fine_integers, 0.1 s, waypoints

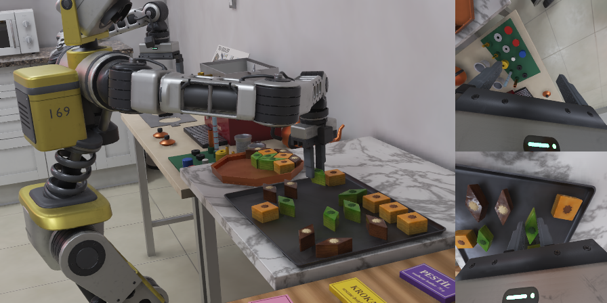R 466 -267 58, 0 0 -100, 98 18 0, 25. L 340 301 221, 0 0 -100, -59 81 0, 110. Base. Camera -363 -1350 528, 46 84 -29, 86 -50 -7
46557,-26693,5757,-20094,-24137,32,2494,33970,30055,22064,-9764,29848,-37,11000,0,0,0

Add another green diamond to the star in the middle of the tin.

46411,-25563,6952,-19984,-24245,-76,2324,33951,30080,22062,-9545,29950,0,11000,0,0,-4
